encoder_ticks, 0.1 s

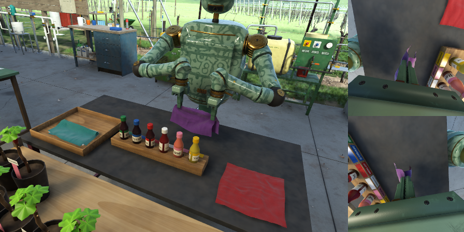R joints 60 22 -71 116 113 -136 50, 351 -55 170, -1 0 -100, -100 8 1, 2. L joints 49 33 -58 119 113 -141 30, 368 138 156, -1 0 -100, 100 -8 -1, 2. Torso joints 391. Base. Camera 1323 325 666, -81 -34 -48, -41 91 5
2728,2299,1237,3373,3335,506,2621,2,2601,2418,1389,3407,3330,441,2393,2,391,0,0,2048

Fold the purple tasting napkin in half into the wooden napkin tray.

2729,2298,1236,3372,3336,506,2623,0,2600,2420,1389,3408,3330,441,2393,0,391,3,-56,2032
